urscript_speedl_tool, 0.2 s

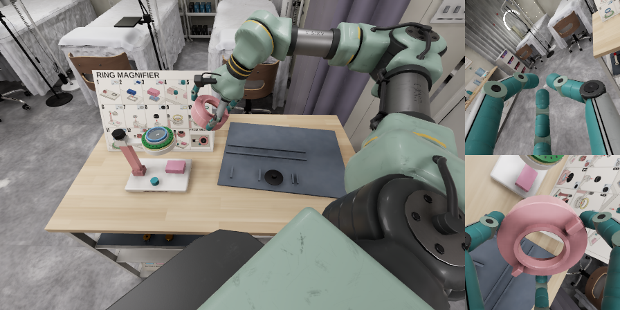R -61 367 491, -48 86 14, 0 -17 99, 99, tips 0 -58 147, 50 28 147, -51 28 147. L -514 300 -203, -41 10 91, 90 18 39, 12, tips 0 14 147, 12 -7 146, -13 -7 146. Base. Head -40 49. Camera 1423, 0 75 66, 100 0 0

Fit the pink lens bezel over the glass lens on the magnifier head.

speedl(in_tool([0.205, -0.043, 0.061, 0.46, -0.73, -0.66]), a=5) # right
rq_move(103) # right
set_thumb([0.000, 0.000, 0.000]) # right
set_index([0.000, 0.000, 0.000]) # right
set_middle([0.000, 0.000, 0.000]) # right
speedl(in_tool([-0.001, -0.001, 0.000, 0.00, 0.00, 0.00]), a=5) # left
rq_move(233) # left
set_thumb([0.000, 0.000, 0.000]) # left
set_index([0.000, 0.000, 0.000]) # left
set_middle([0.000, 0.000, 0.000]) # left
set_base([0.000, 0.000, 0.00])
set_head([0.00, 0.00])
